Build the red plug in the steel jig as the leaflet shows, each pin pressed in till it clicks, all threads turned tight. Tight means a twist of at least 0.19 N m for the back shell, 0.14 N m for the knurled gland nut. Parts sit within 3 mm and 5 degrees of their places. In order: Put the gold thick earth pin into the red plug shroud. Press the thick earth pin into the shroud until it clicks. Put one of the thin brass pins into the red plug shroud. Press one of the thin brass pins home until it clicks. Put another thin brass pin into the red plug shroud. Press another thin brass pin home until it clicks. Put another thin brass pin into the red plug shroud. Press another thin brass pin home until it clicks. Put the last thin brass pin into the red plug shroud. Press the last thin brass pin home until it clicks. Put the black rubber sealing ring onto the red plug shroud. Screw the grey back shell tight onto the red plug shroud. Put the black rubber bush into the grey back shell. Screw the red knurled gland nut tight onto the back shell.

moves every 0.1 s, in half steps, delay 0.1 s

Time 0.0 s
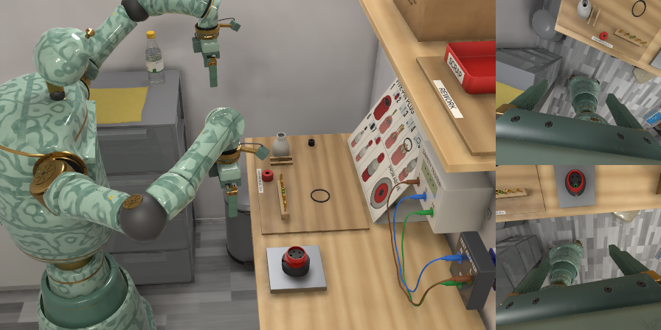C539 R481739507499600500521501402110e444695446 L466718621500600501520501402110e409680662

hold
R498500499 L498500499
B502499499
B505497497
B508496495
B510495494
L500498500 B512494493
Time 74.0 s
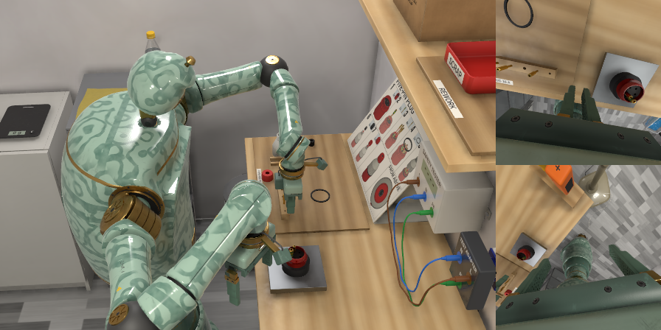C539 R496733437500600501446500416110e449702388 L523780547500600500499500400018e509710619

L496504592500532500500
L496512579502530501500
L496518561502528501500
L498520535502518501500
L498518513
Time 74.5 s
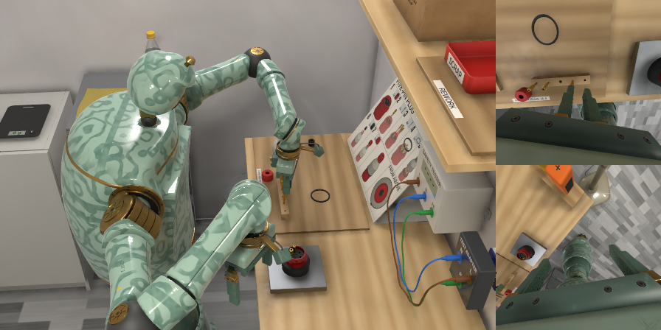C539 R496733437500600501446500416110e449702388 L522783567500600500471500404018e499715635

L500512500
L501506498
hold
hold
hold
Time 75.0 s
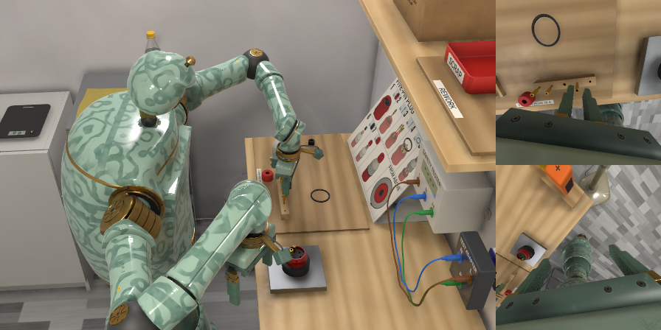C539 R496733437500600500446500416110e449702388 L522786568500600500471500404018e499716634

L500488478500488500496
L500478451500474500500e529488461
L503478428500470500500
L503482414500470500500
L504486408500468500500
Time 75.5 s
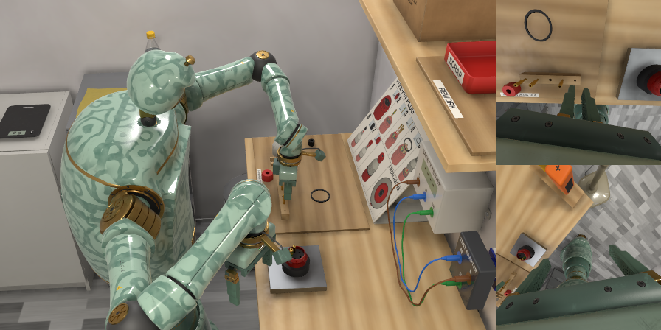C539 R496733437500600500446500416110e449702388 L523782554500600500491500400014e507712622

L503488407500468500500
L503490407498470499500
L503492407498470499500
L504492408500470500500
L504494410500470500500
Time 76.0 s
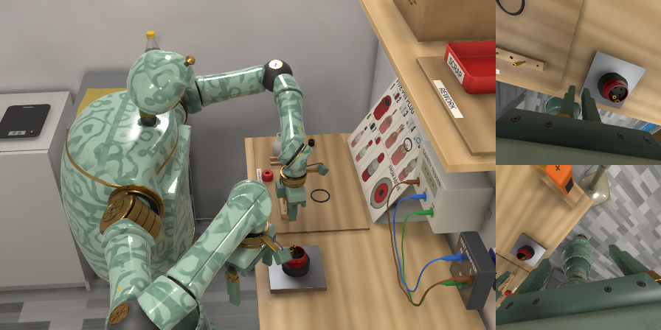C539 R496733437500600500446500416110e449702388 L524779528499600501520501402014e515707597

L504504421498470499500
L502512438498472499500
L501522467498482499500
L500526491
L500526500
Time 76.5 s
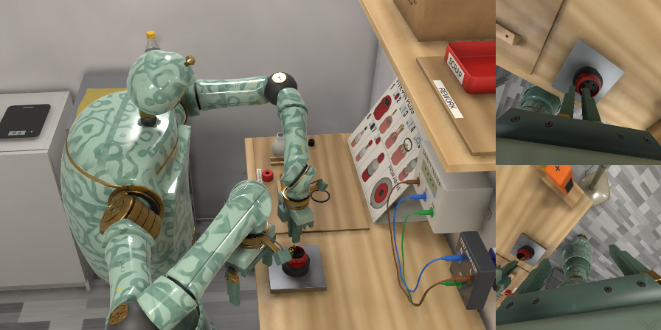C539 R496733437500600500446500416110e449702388 L524783515499600500539500408014e517709584

L499524502
L499522502e502522501
L499520502e502522501
L499522502
L499522502502500501500
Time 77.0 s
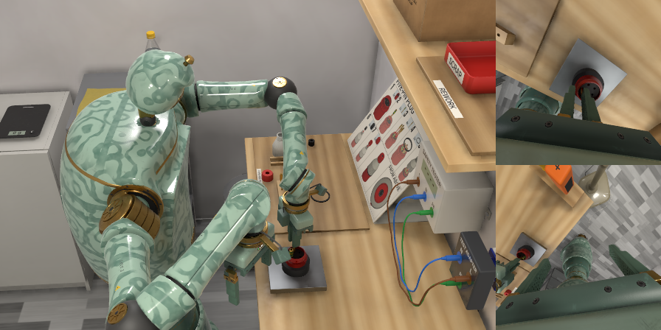C539 R495733437500600500446500416110e449702388 L525786515500600499539499408013e517712584

hold
hold
L499504502
L499486506504502502500
L499474524502514501500
L497472550500524500500
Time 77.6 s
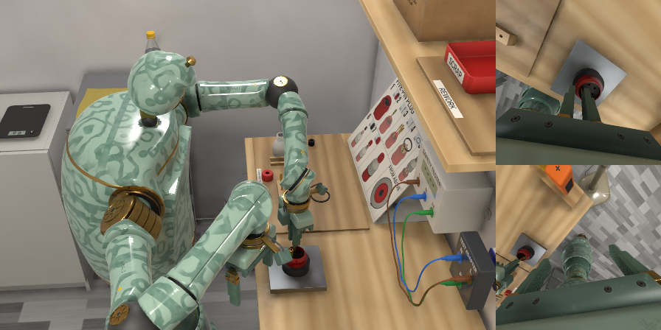C539 R496733437500600501446500416110e449702388 L525783517500600500535500406014e517710586

L494482573500530500500
L496490588500532500504
L496494592500532500500
L495496594500530500500
L494498596502530501500
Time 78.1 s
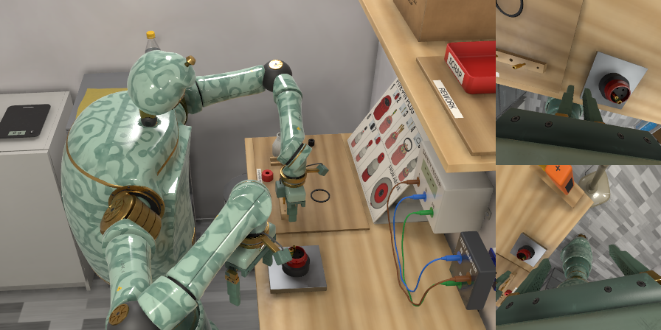C539 R496733437500600501446500416110e449702388 L523780539500600499507499400018e512710609

L496500597502532501500
L495502594502532501500
L496506592502530501500
L496512579500530500500
L496518561500528500500
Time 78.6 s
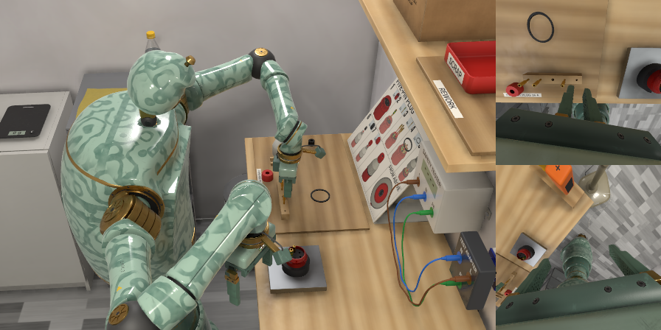C539 R495733437500600501446500416110e449702388 L522782564500600499478499402018e501713631

L498520535503518499500
L498518513
L500512500
hold
L500502500
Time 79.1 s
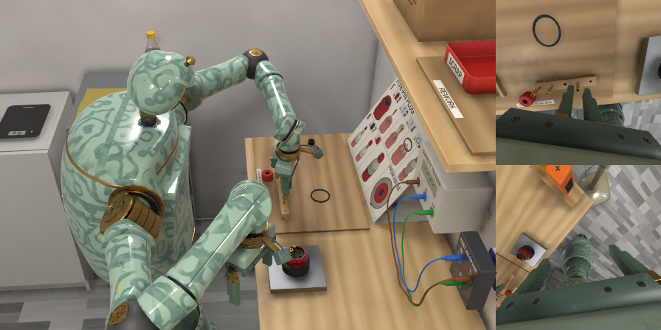C539 R496733437500600500446500416110e449702388 L522786568500600501470500404018e499716634

hold
hold
hold
L498488477500488500496
L500476451500474500500
L503476428500468500500
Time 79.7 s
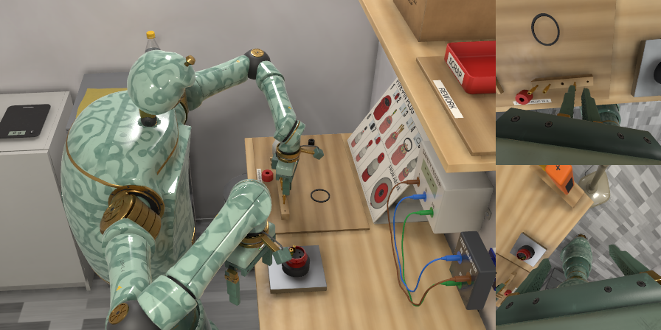C539 R495733437500600500446500416110e449702388 L522783563500600501479501402014e502714630

L504482412500468500500
L503488407500470500500e545490422
L503488407498470499500
L503490407498470499500
L503490407500470500500
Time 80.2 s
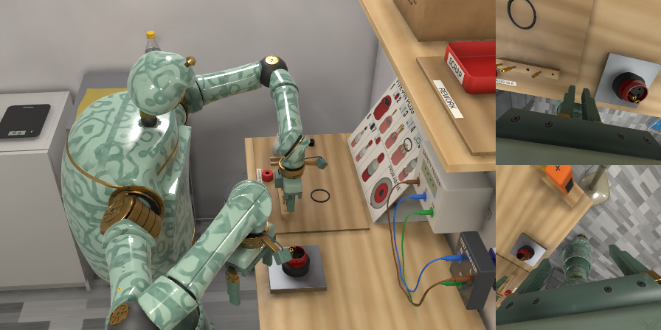C539 R496733437500600500446500416110e449702388 L523780538500600500509500400014e513709608

L504492408500470500500
L504496408498468499500
L503504420498468499500
L501512440498472499500
L501520467498484499500
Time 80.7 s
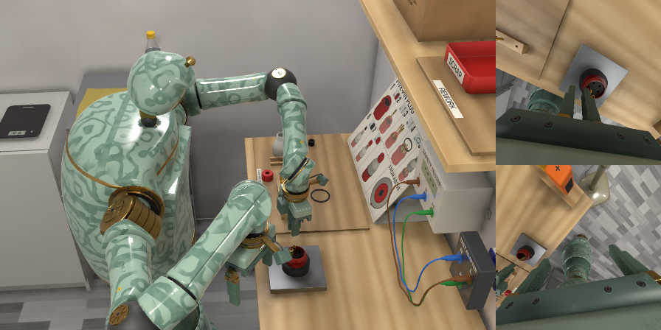C539 R496733437500600500446500416110e449702388 L524780516500600501537501407014e516707585

L501526489
L500526500
L499524502
L499522502
L499520502
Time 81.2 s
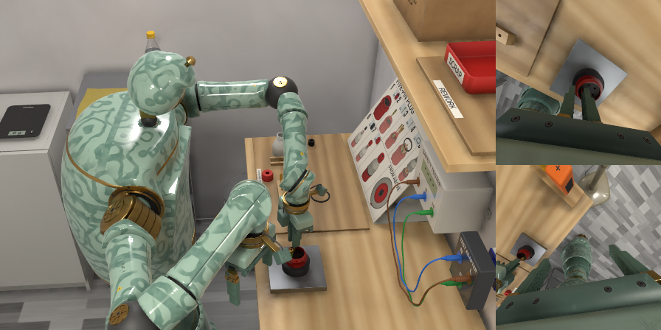C539 R495733437500600500446500416110e449702388 L524786515500600500539500408014e517711584

L499522502
hold
hold
hold
L499504502
L499486506
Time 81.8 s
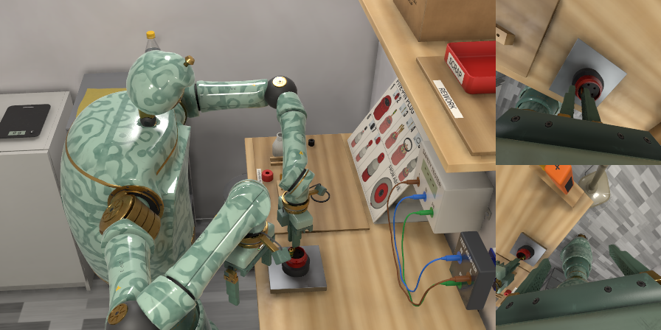C539 R495733437500600500446500416110e449703388 L524786515501600499538499408014e517711584

L499474524502512501500
L497472550500524500500
L494482573500530500500
L496490588500532500504e488508586
L495494594502532501500
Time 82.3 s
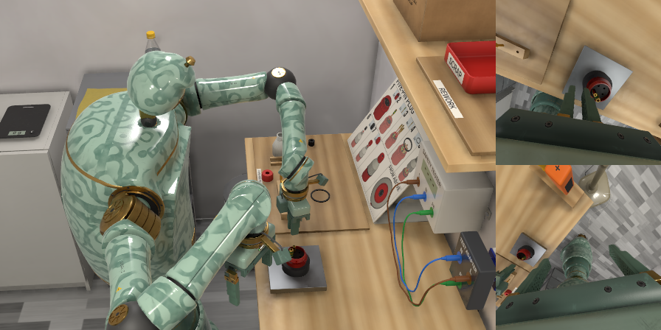C539 R495733437500600501446500416110e449702388 L524781527500600500522499402014e515709599

L494496596502532501500
L495498594500530500500
L495500594500530500500
L496502597502532501500
L496506592502532501500
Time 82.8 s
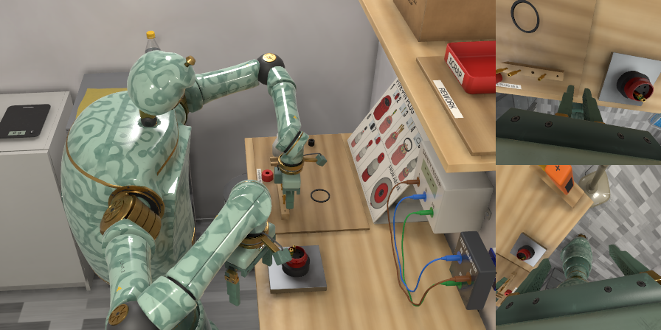C539 R496733437500600501446500416110e449702388 L523780552500600499493499400018e506712624

L496512579500530500500
L496516561500528500500
L498520535502518501500
L500518513
L499512502
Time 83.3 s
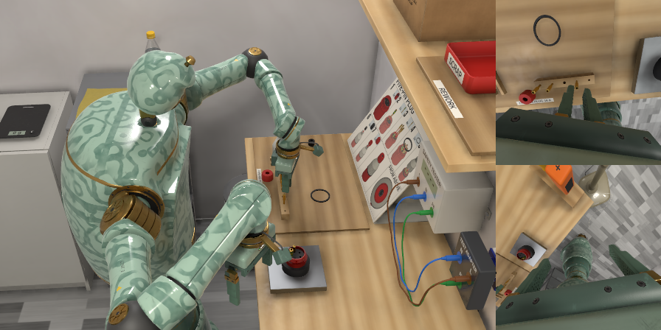C539 R495733437500600500446500416110e449702388 L522784568500600500470500404018e498716635

L500506500
hold
hold
hold
L499488475500488500496
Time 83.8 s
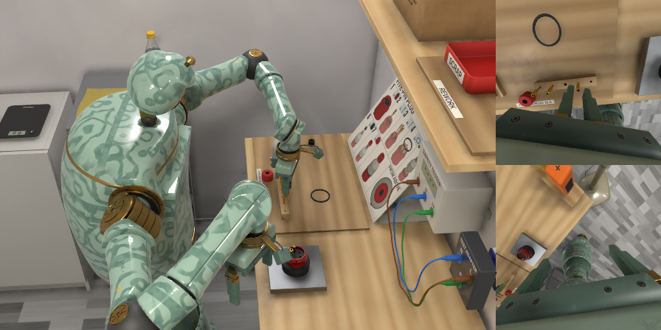C539 R496733437500600500446500416110e449702388 L522786568500600500471500404018e498716635

L501478449500474500500
L503478428501470498500
L503482414500470500500
L503486407500468500500
L503488407500468500500
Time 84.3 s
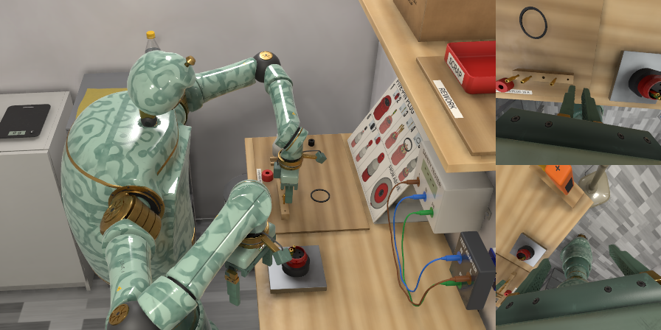C539 R496733437500600500446500416110e449702388 L523781549500600500497500400014e509711618

L503490407500470500500
L504490405498470499500
L504492405498470499500e521496410
L504496408498470499500
L503504423498470499500
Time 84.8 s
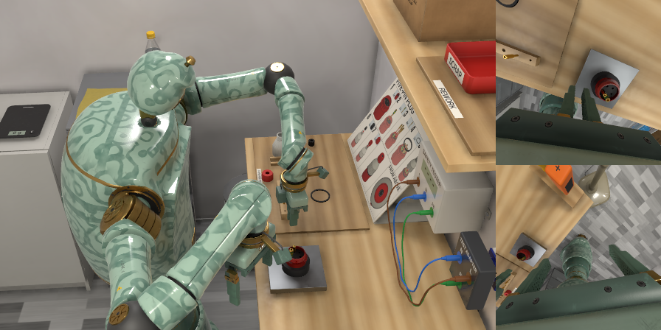C539 R496733437500600500446500416110e449702388 L524779523500600501526501403014e516707593

L501512440500470500500
L500522464500482500500
L501526489498494499500
L501526503
L499524502
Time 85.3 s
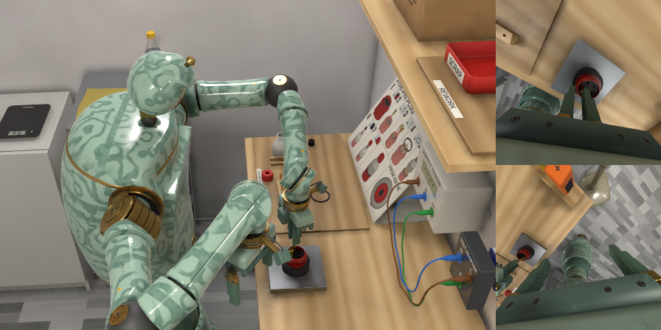C539 R496733437500600500446500416110e449702388 L525784515500600500539500408014e517710584

L498522499
L500520500
L499522502
hold
hold
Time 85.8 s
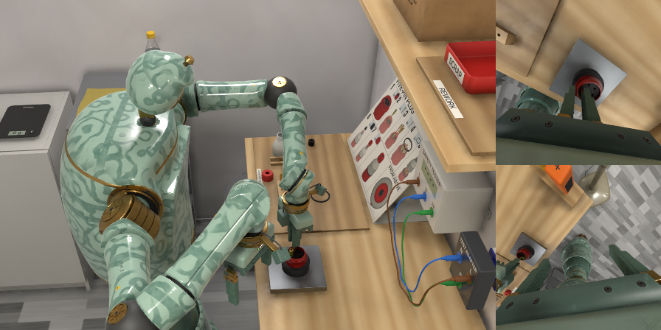C539 R495733437500600500446500416110e449702388 L525786515501600499539499408013e517711584

hold
L499504502
L500486504502502501500
L499474524502514501500
L495472549500526500500
L494482573500530500500
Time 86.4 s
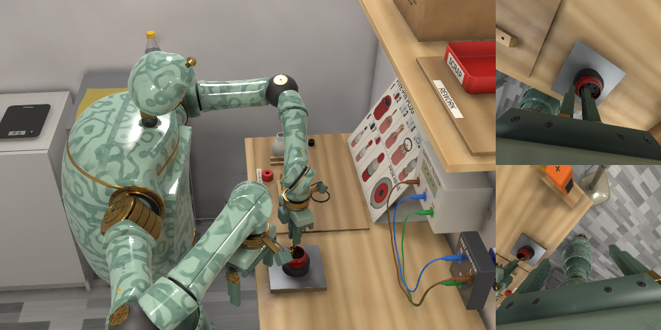C539 R496733437500600501446500416110e449702388 L524782518500600500532500405014e516709590

L496490588500530500504
L496494595502532501500
L495496594502532501500
L495498594500530500500
L495500594500530500500
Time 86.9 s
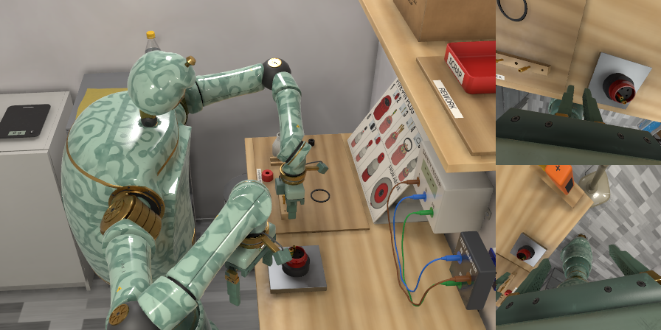C539 R496733437500600501446500416110e449702388 L523780542500600500504500400018e511710614

L496502597502532501500e456518585
L496504592502532501500e453522579
L496512579500530500500
L496518561500528500500
L498520535502518501500
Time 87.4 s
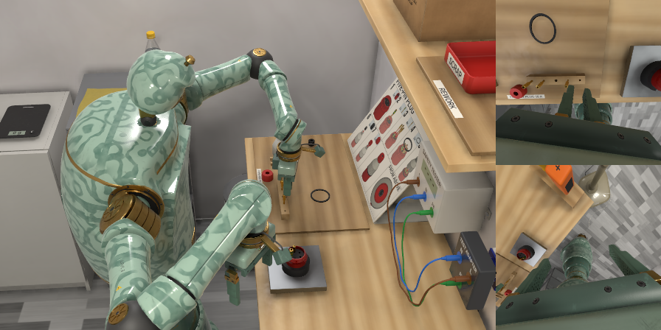C539 R495733437500600501446500416110e449702388 L522782565500600499476499403018e499715634

L498518513
L500512500
L500506500
hold
hold
